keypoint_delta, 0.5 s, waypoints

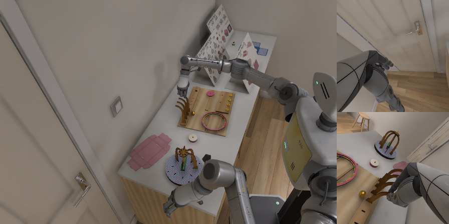R 28 1137 1217, -1 100 0, -33 0 -95, 0, tips 17 42 134, 18 56 135, 7 47 78, -11 43 69. L -7 895 378, 0 100 0, 98 0 22, 104, tips 9 10 133, 25 -112 135, 6 -113 135, -11 -113 131. Base. Camera 1310, -5 73 69, 100 7 0

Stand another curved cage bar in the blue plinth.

R500495500501499505498499496t503525488i505474487m500500495r500501494 L500500500500500500500500500 B500500500
